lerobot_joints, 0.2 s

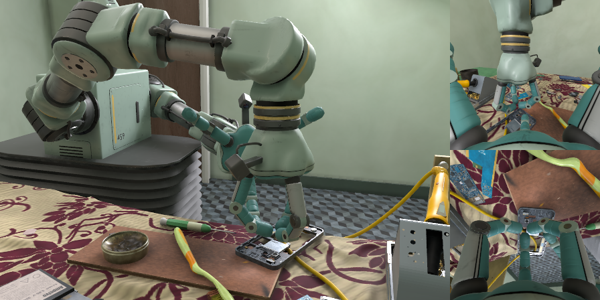R joints -54 143 32 54 -79 96 22, 592 -462 42, 4 -5 -100, -64 77 -6, 10, tips 0 -14 133, 11 6 132, -11 6 132. L joints 72 -23 -72 53 -104 -10 -69, 551 -417 147, 34 -90 29, -86 -16 48, 142, tips 0 109 127, 94 -54 129, -94 -55 129. Torso joints 17. Camera 665 -951 292, -28 93 -26, 96 29 0
{"right_j1.pos": -54.1, "right_j2.pos": 143.2, "right_j3.pos": 31.8, "right_j4.pos": 54.1, "right_j5.pos": -78.9, "right_j6.pos": 95.5, "right_j7.pos": 21.5, "right_grip.pos": 7, "right_thumb_x.pos": 0.0, "right_thumb_y.pos": -13.7, "right_thumb_z.pos": 132.5, "right_index_x.pos": 10.9, "right_index_y.pos": 6.0, "right_index_z.pos": 132.0, "right_middle_x.pos": -11.2, "right_middle_y.pos": 6.2, "right_middle_z.pos": 132.0, "left_j1.pos": 72.3, "left_j2.pos": -22.6, "left_j3.pos": -72.3, "left_j4.pos": 53.5, "left_j5.pos": -104.4, "left_j6.pos": -9.9, "left_j7.pos": -69.0, "left_grip.pos": 100, "left_thumb_x.pos": 0.0, "left_thumb_y.pos": 109.3, "left_thumb_z.pos": 127.0, "left_index_x.pos": 94.4, "left_index_y.pos": -54.5, "left_index_z.pos": 129.5, "left_middle_x.pos": -94.3, "left_middle_y.pos": -54.5, "left_middle_z.pos": 129.5, "t1.pos": 17.4}

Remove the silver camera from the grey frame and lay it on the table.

{"right_j1.pos": -54.2, "right_j2.pos": 143.1, "right_j3.pos": 31.9, "right_j4.pos": 54.4, "right_j5.pos": -78.9, "right_j6.pos": 95.2, "right_j7.pos": 21.4, "right_grip.pos": 8, "right_thumb_x.pos": 0.0, "right_thumb_y.pos": -13.6, "right_thumb_z.pos": 132.6, "right_index_x.pos": 11.4, "right_index_y.pos": 6.4, "right_index_z.pos": 132.3, "right_middle_x.pos": -12.2, "right_middle_y.pos": 6.5, "right_middle_z.pos": 132.1, "left_j1.pos": 72.5, "left_j2.pos": -23.3, "left_j3.pos": -73.9, "left_j4.pos": 51.8, "left_j5.pos": -103.8, "left_j6.pos": -13.0, "left_j7.pos": -67.4, "left_grip.pos": 100, "left_thumb_x.pos": 0.0, "left_thumb_y.pos": 109.8, "left_thumb_z.pos": 127.1, "left_index_x.pos": 95.1, "left_index_y.pos": -55.1, "left_index_z.pos": 128.7, "left_middle_x.pos": -95.1, "left_middle_y.pos": -55.1, "left_middle_z.pos": 128.7, "t1.pos": 17.8}
